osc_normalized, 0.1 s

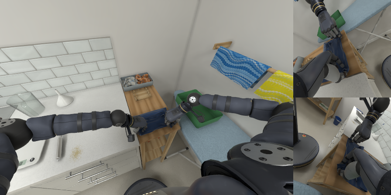R 381 -282 927, 0 0 -100, 9 100 0, 3, tips 15 33 124, 16 58 126, 6 44 74, -10 40 66, -21 39 59. L 405 -91 927, -1 5 -100, -16 99 5, 5, tips 15 -33 124, 15 -62 125, 7 -44 75, -10 -41 66, -21 -39 59. Base. Head -20 46. Camera 126 -28 1512, 66 -24 -72, -34 -94 0

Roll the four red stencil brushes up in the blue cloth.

[0.000, 0.000, 0.000, 0.000, 0.000, 0.000, 1.00, 0.000, 0.006, 0.000, -0.001, -0.010, 0.000, 0.000, 0.000, 0.000, 0.000, 0.000, 0.000, 0.000, 0.000, 0.000, -0.001, -0.004, 0.001, -0.009, -0.004, 0.000, 0.99, -0.003, -0.011, 0.000, 0.003, 0.006, 0.000, 0.000, 0.000, 0.000, 0.000, 0.000, 0.000, 0.000, 0.000, 0.000, 0.000, 0.000, 0.000, 0.000, 0.000]
